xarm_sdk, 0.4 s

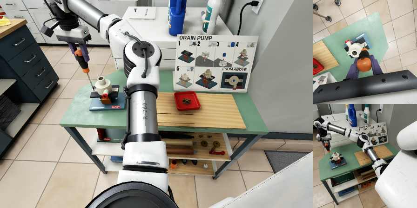R 867 30 270, -1 2 -100, 60 80 1, 31. Base. Head -24 48. Camera 242 -32 591, 61 -27 -74, -40 -92 0
arm.set_servo_cartesian([867.1, 30.0, 269.7, 179.3, -1.0, 143.3])
arm.set_gripper_position(240)
base.move(0.0, 0.0, 0.0)
head.move(-23.6, 48.0)

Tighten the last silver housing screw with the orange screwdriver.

arm.set_servo_cartesian([866.9, 29.7, 263.7, 179.8, -1.1, 140.0])
arm.set_gripper_position(166)
base.move(-0.1, -0.1, 0.0)
